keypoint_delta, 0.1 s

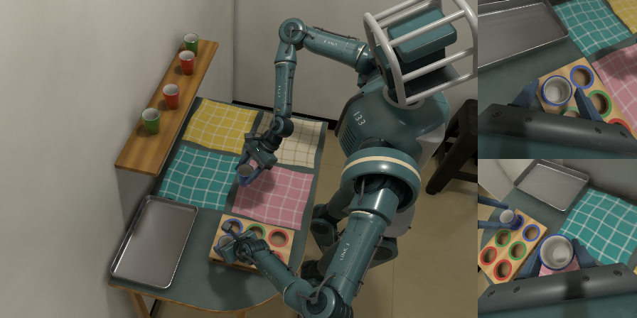R 41 1147 853, -55 77 -32, -51 0 86, 55. L -12 1216 634, -38 76 52, 81 0 59, 70. Base. Camera 2064, 2 78 62, 100 -2 0

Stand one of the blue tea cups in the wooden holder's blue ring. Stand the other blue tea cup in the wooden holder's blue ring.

R500500500498499504502499496 L503476496 B500500500
